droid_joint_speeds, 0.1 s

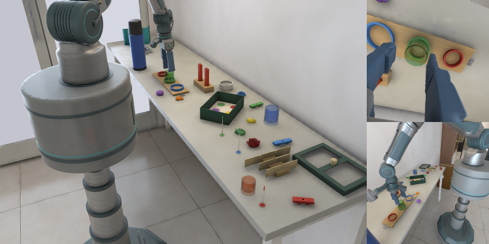R joints -51 63 80 -1 37 46, 433 500 87, 1 0 -100, -10 100 0, 59. Torso joints 377. Base. Camera 35 -1042 685, 25 82 -51, 95 -32 -4

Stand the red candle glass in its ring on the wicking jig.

[0.17, -0.29, 0.52, 0.00, -0.23, -0.17, 0.40, 0.000, 0.000, 0.000, 0.00]
